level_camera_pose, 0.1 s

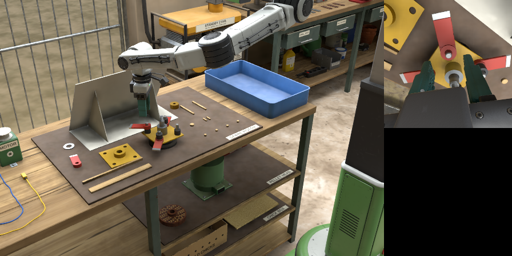R -188 756 1447, 0 100 0, 13 0 99, 44. Base. Camera 903, 0 50 87, 100 1 0
R453689612500600500513500599044 B500500500

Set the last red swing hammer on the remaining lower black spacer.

R453687612500600500513500599044
